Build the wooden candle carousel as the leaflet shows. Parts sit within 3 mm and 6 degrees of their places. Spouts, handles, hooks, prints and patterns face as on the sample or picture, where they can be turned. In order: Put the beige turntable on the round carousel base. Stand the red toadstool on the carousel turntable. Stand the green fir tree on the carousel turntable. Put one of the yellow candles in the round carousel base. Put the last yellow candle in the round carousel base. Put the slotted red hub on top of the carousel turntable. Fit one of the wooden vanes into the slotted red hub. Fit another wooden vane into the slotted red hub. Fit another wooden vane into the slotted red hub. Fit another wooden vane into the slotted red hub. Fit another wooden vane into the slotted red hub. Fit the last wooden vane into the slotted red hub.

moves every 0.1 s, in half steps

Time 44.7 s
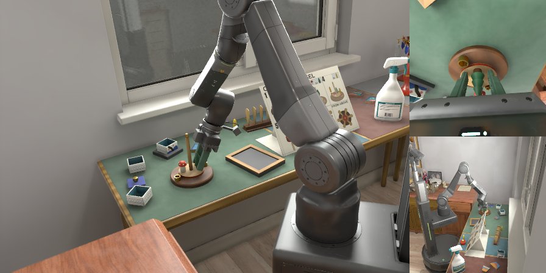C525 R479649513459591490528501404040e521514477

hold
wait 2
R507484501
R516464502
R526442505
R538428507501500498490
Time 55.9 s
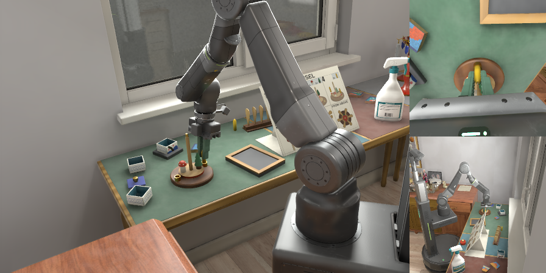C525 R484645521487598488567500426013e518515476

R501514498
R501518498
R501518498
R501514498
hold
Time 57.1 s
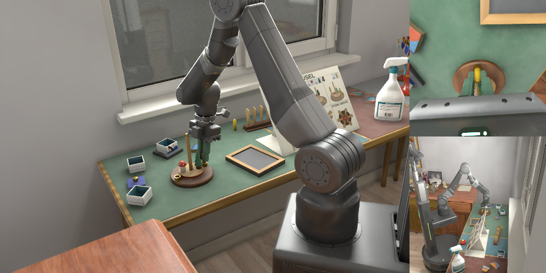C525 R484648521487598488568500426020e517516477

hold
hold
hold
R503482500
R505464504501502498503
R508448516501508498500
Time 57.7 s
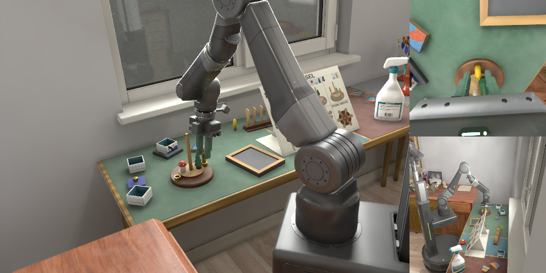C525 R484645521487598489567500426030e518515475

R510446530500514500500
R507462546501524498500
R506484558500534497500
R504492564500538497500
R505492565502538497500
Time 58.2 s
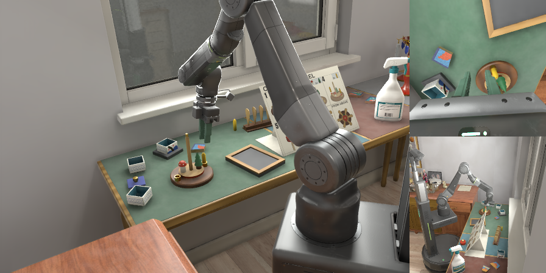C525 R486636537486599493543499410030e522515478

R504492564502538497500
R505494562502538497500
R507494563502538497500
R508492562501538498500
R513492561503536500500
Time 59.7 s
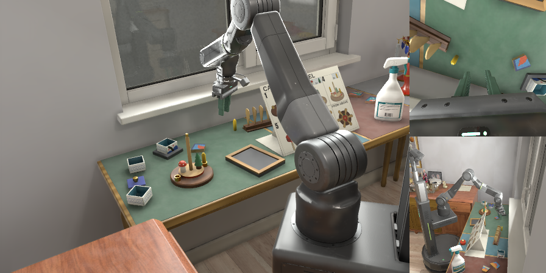C525 R505631582489599510443502418030e529526498

R547492544503536502500
R547494544503538502500
R545498540503538502500
R529516528503534502500
R515536514502530504500
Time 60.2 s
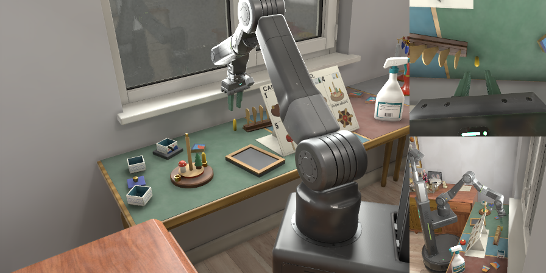C525 R517633593491598516417501445030e534529503

R504544505500520503500
R499538504502510501500
R499526502
R500510500
hold
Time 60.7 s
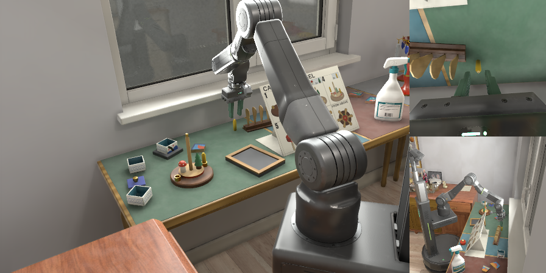C525 R517641595491598517413501451030e533533507

hold
hold
R498510499
R497522500
R498534503
R498538503
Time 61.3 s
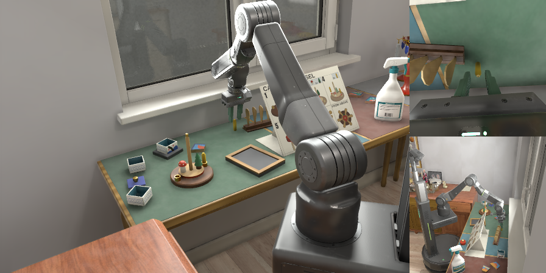C525 R516645595491598517413501451030e532536509

R496534502
R497524500499500502500
R500510500
R501504498
R501500498
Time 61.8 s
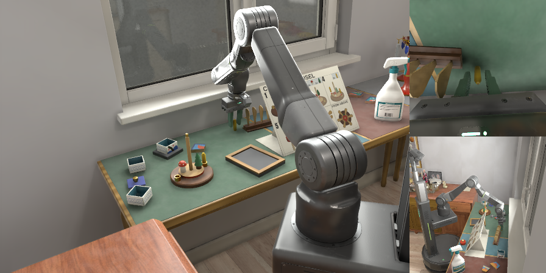C525 R516651596490598516413500451030e531539511

R501498498500500500470
hold
hold
hold
hold
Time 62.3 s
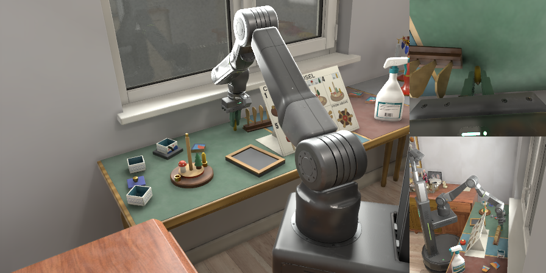C525 R516651596491598516413500451013e531540511

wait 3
R501484496
R500468490
R492454471500504500500
R481446452500508500500
R466446433501512498500
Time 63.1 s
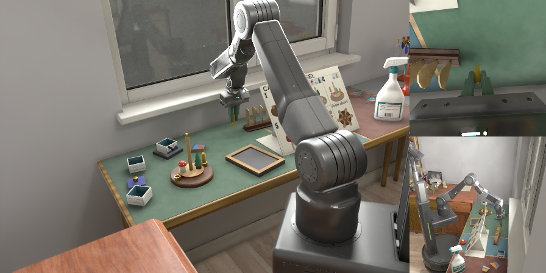C525 R513643591491598517412500453013e531532505

R456454420500514500500
R452458415500514500500
R454458416500514500500
R452456415500514500500
R452458415499514502500
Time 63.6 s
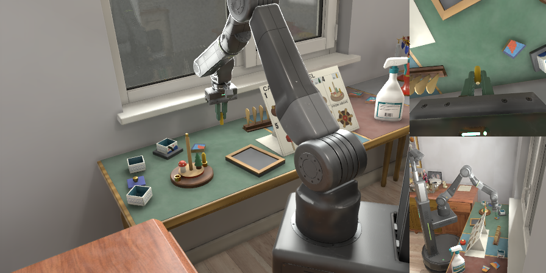C525 R501631568494598519406501466013e527518487

R452458415497514500500
R452458415498514499500
R452456415500514500500
R452456415500514500500
R454456416500514500500
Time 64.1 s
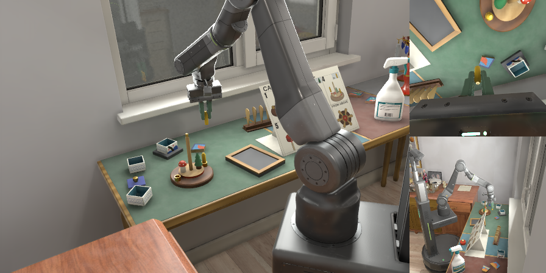C525 R487619545497598519402501479013e526508468

R452458415499514502500
R452458415499514502500
R454458416500514500500
R454458416500514500500
R452460415500514500500
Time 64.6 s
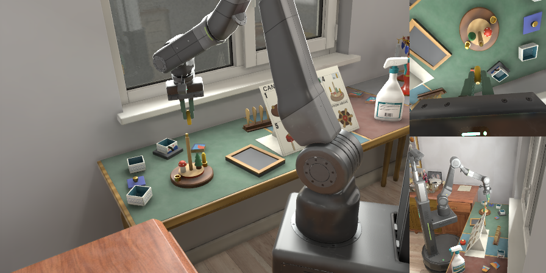C525 R475609525499598519400501491013e528503453

R452470412499516502500
R454486416499518502500
R463528433500520500500
R476570453500522500500
R488594476499518502500
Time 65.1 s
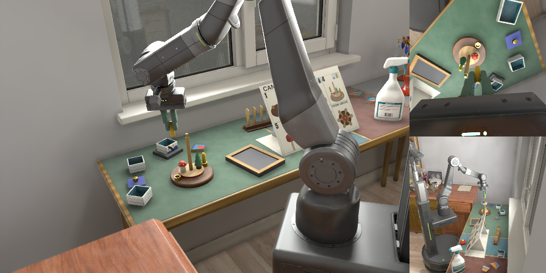C525 R463612503503598520401501510013e523503446

R496600492499514502500
R501594498500512500500
R503582500500510500500
R503560500
R503540500
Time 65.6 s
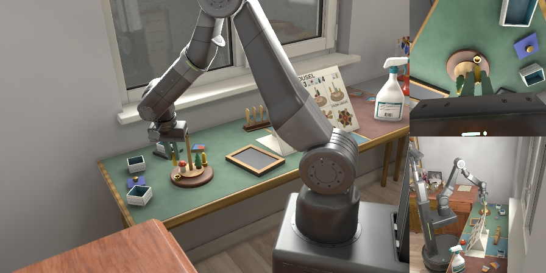C525 R462635502505598519402501520013e509511452

R503520500
R500510500
hold
hold
hold
hold
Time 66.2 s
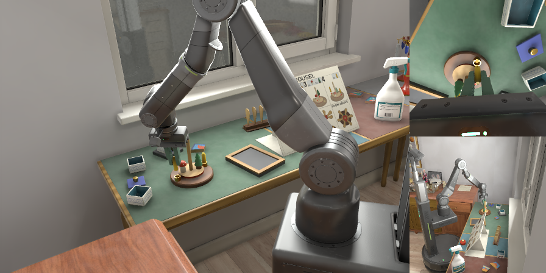C525 R462639502504598519402500520013e507512453

hold
R503510500
R504520498
R501522498
R501520498
R501516498
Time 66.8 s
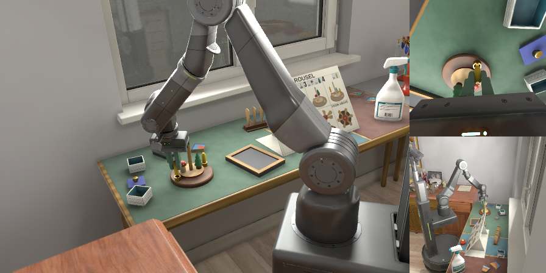C525 R463643502504598519402501520013e504514454

R501512498
R503508500
R503504500
hold
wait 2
R501508498
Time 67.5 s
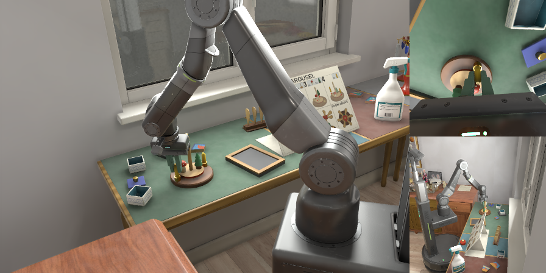C525 R463645502504598519402500520013e503515455

R501516498
R501518498
R501518498
R501516498
R501514498
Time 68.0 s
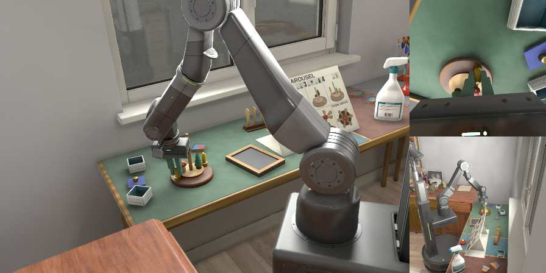C525 R463648502504598519402500520013e501516456

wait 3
R501508498
R501504498500502500514
R501502498
R501500498
hold
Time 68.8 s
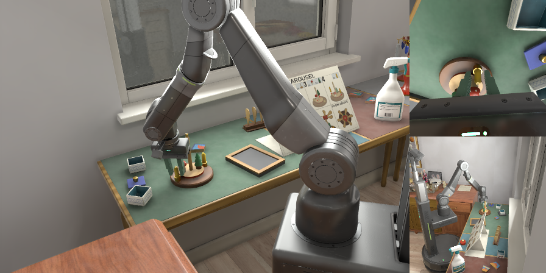C525 R463648502504598519402500521027e501516455

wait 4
R502498501
hold
hold
hold
R501484496
R501464493500498500540
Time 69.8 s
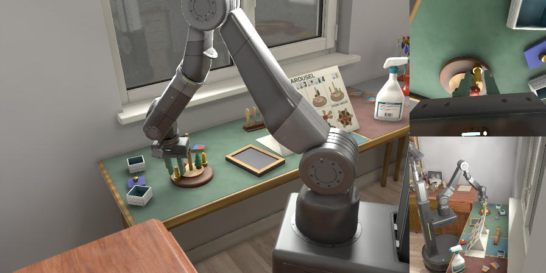C525 R463647502504598519402500521027e502516455

R500440490500498500540
R505426491500496500540
R531432496500492500533
R563452503500488500500
R588478510500486500500
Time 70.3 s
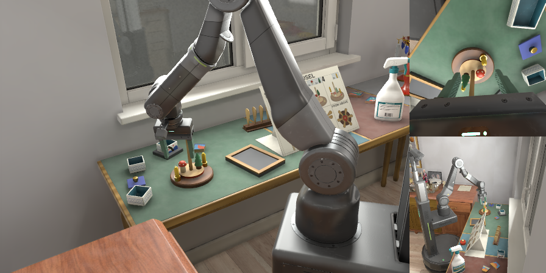C525 R469631501503598519401500515072e516506450

R601496510500486500500
R605506511500488500500
R607506509500488500500
R608506511501488498500
R608506511501488498500
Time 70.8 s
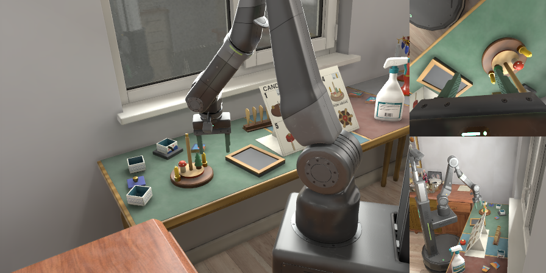C525 R498632504500598520400500502072e532501449

R605506511500486500500
R605504511500486500500
R607506512501488498500
R606506514501488498500
R604506520501488498500
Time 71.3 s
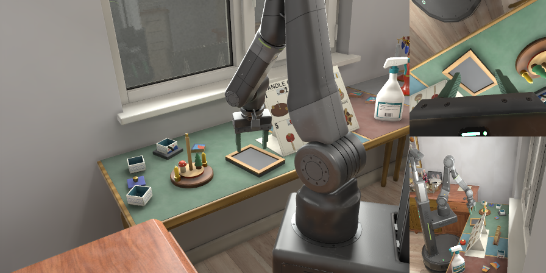C525 R524633507498598519400499491072e544498450

R604506525501488498500
R602506531501486498500
R600506534501486498500
R600506537500488497500
R599506542498488499500
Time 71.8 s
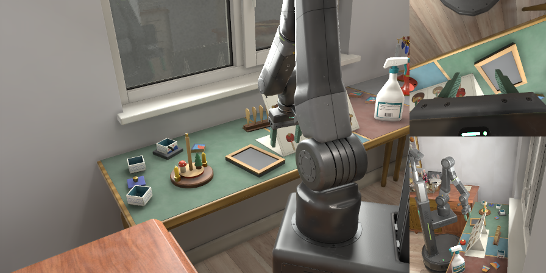C525 R555635516495598520403500477072e553499457

R597506548500488500500
R596506549501488498500
R593506550501486498500
R593506550501486498500
R595506551500488497500
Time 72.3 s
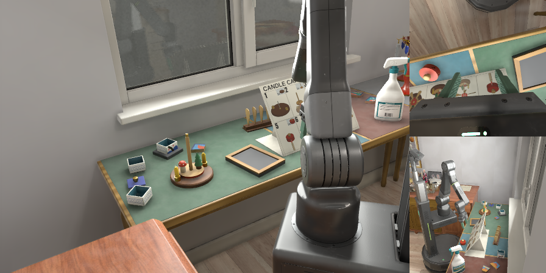C525 R581637529492598519406499465072e565503470

R595506551498488499500
R593506550500488500500
R592506548501488498500
R584508545501488498500
R572512538501490498500
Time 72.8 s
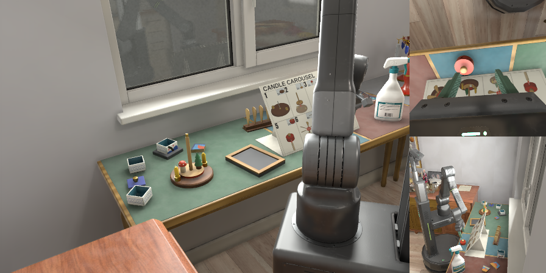C525 R606639543490598518411499454072e578511482

R545522527501494498500
R518528516
R504520508
R499510502500500500500
hold
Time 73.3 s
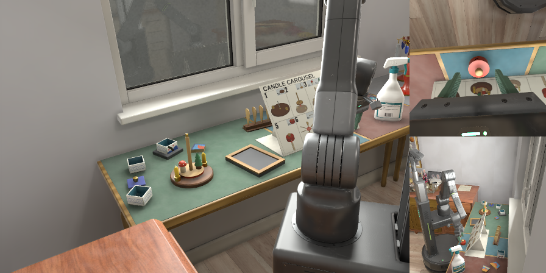C525 R613644547490598518413500451072e583516489

hold
hold
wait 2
R496500499
hold
R497498498
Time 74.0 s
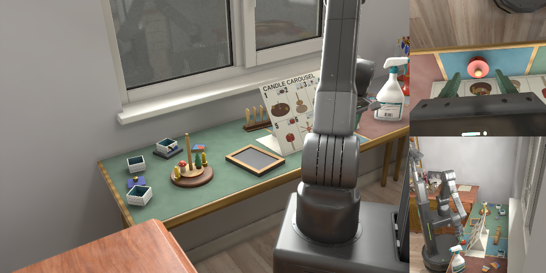C525 R612645547490598518413500451072e583516489

hold
hold
R497510500
R496524502
R494536505501498498500
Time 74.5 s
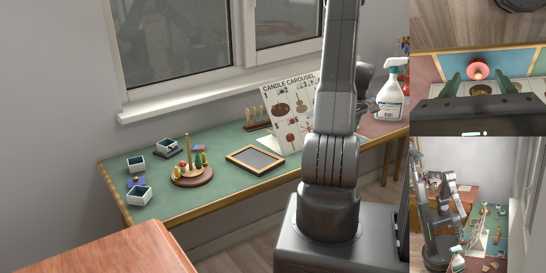C525 R612648548490598518413500451072e583517490

R495540506
R495534506
R495524504
R497512500
R498506499
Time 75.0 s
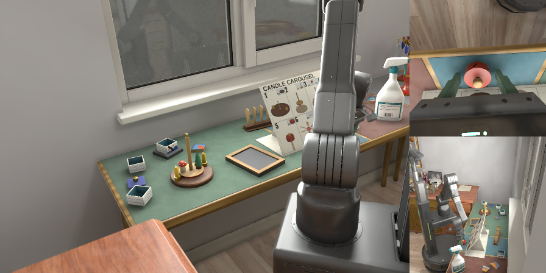C525 R611655549490598518413500451072e585521496

hold
hold
R498498499500500500470
hold
hold
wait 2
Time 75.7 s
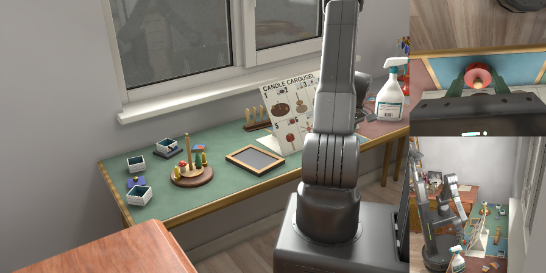C525 R611656549490598518413500451053e585521496

hold
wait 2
R500484497
R498466493
R478448486500496500500
R455438480500492500500
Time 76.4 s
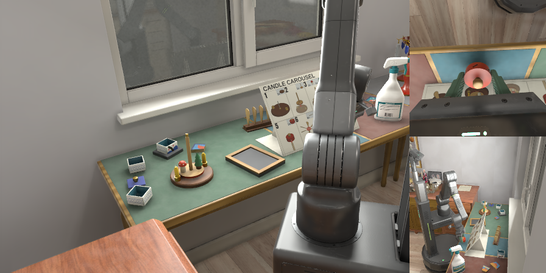C525 R608648547490598518414500449053e582517491

R432438477500488500500
R414444477500486500500
R406450475500486500500
R401456474500486500500
R400464473500484500500
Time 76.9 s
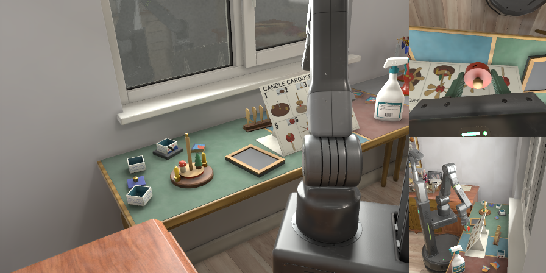C525 R584634540488598517421501438053e568506477

R398470472499484502500
R397472473499486502500
R397472473502486501500
R397472473502484501500
R398472472499484502500
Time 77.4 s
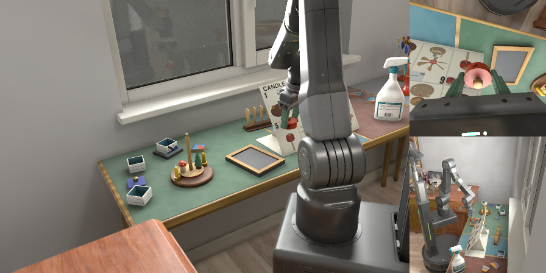C525 R559627534486598515430501429053e557500463

R397472473499486502500
R397474473500486500500
R398474472500484500500
R397472473500484503500
R397470473500486503500
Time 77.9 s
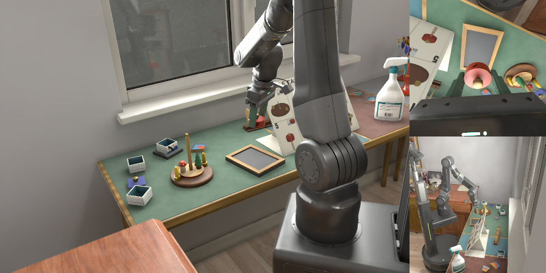C525 R528619526484598513442501419053e550498453

R397472473499486502500
R397472473500486500500
R397472473502486501500
R397472473500484503500
R397472473499484502500
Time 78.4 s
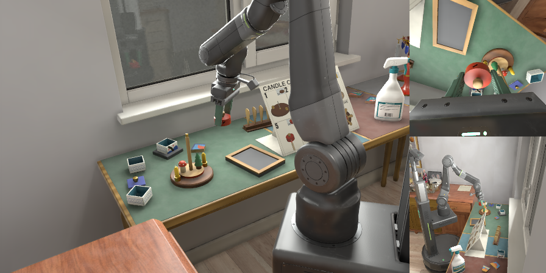C525 R500612518483598510454501411053e545497448

R397474473499486502500
R398474474500486500500
R404480476500486500500
R416490478499488502500
R448508485500492503500
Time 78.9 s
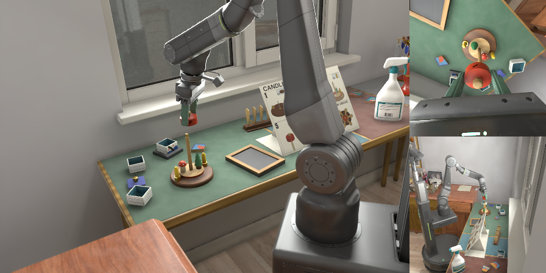C525 R475607512482598508465501406053e537499448

R478524493
R494522498
R500512500
hold
hold
R501498498
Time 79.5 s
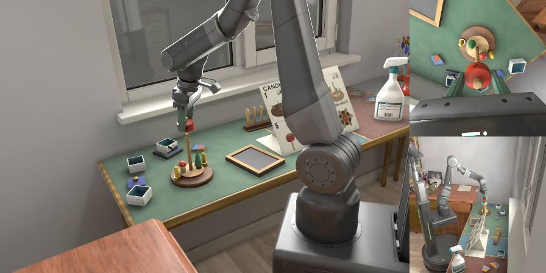C525 R473611512481598508465501406053e533500449

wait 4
R503498500
hold
hold
hold
R501512498500496500500
R502522497
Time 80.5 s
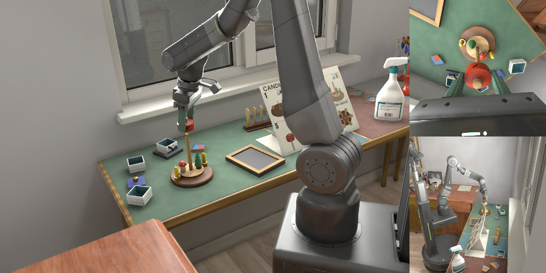C525 R473612512481598508466501406053e533500450

R501522498498496499500
R501516498
R501510498500500500500
R501506498
hold
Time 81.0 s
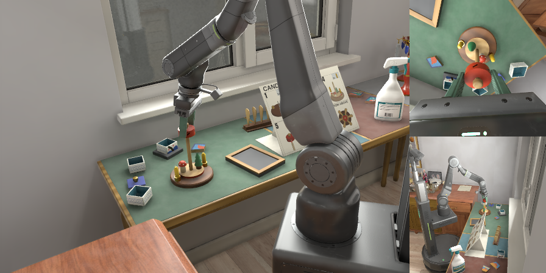C525 R473617512481598507468501405053e531501452

hold
hold
R501506498
R501514498
R501518498
R501516498
